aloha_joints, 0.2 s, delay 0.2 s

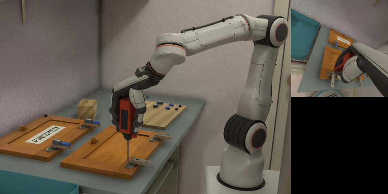R joints -40 -17 118 -62 84 60, 448 169 959, 1 2 -100, 83 -56 0, 36, tips 18 39 176, 30 95 179, 6 98 179, -18 90 173, -39 93 155. Torso joints 317. Camera 273 1383 1391, 10 -96 -26, -99 -11 3
[-0.699, -0.303, 2.060, -1.078, 1.469, 1.052, 0.26, 0.018, 0.039, 0.176, 0.030, 0.095, 0.179, 0.006, 0.098, 0.179, -0.018, 0.090, 0.173, -0.039, 0.093, 0.155, 0.317]

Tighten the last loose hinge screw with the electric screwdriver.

[-0.697, -0.303, 2.054, -1.078, 1.476, 1.046, 0.15, 0.020, 0.075, 0.164, 0.029, 0.074, 0.172, 0.006, 0.085, 0.175, -0.018, 0.090, 0.173, -0.039, 0.093, 0.155, 0.317]
